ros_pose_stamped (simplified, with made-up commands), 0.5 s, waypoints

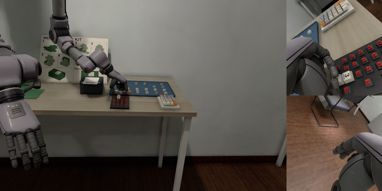R 611 -158 93, 0 0 -100, 100 0 0, 96, tips 15 -12 123, 26 105 124, 5 106 125, -16 106 122, -40 102 103. L 323 373 30, 0 0 -100, -51 -86 0, 0, tips 15 -37 109, 21 -53 110, 5 -44 74, -11 -40 66, -27 -38 59. Base. Camera 1139 -298 460, -64 67 -38, 70 71 6
right_pose: {position: {x: 0.6110, y: -0.1583, z: 0.0931}, orientation: {x: 0.707, y: 0.707, z: 0.000, w: 0.000}}
right_gripper: {position: 0.0960}
right_thumb: {thumb_x: 0.0150, thumb_y: -0.0120, thumb_z: 0.1231}
right_index: {index_x: 0.0259, index_y: 0.1054, index_z: 0.1244}
right_middle: {middle_x: 0.0050, middle_y: 0.1063, middle_z: 0.1253}
right_ring: {ring_x: -0.0161, ring_y: 0.1062, ring_z: 0.1217}
right_little: {little_x: -0.0397, little_y: 0.1020, little_z: 0.1032}
left_pose: {position: {x: 0.3226, y: 0.3734, z: 0.0297}, orientation: {x: 0.964, y: -0.265, z: 0.002, w: 0.002}}
left_gripper: {position: 0.0000}
left_thumb: {thumb_x: 0.0155, thumb_y: -0.0366, thumb_z: 0.1085}
left_index: {index_x: 0.0213, index_y: -0.0526, index_z: 0.1100}
left_middle: {middle_x: 0.0050, middle_y: -0.0437, middle_z: 0.0744}
left_ring: {ring_x: -0.0113, ring_y: -0.0402, ring_z: 0.0659}
left_little: {little_x: -0.0270, little_y: -0.0376, little_z: 0.0593}
base: {forward: 0.0000, left: 0.0000, turn_left: 0.000}

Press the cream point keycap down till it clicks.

left_pose: {position: {x: 0.3226, y: 0.3733, z: 0.0142}, orientation: {x: 0.964, y: -0.265, z: 0.002, w: 0.002}}
left_thumb: {thumb_x: 0.0163, thumb_y: -0.0424, thumb_z: 0.1072}
left_index: {index_x: 0.0212, index_y: -0.0466, index_z: 0.1077}
left_middle: {middle_x: 0.0050, middle_y: -0.0437, middle_z: 0.0734}
left_ring: {ring_x: -0.0113, ring_y: -0.0402, ring_z: 0.0649}
left_little: {little_x: -0.0273, little_y: -0.0374, little_z: 0.0587}
base: {forward: 0.0000, left: 0.0001, turn_left: 0.000}
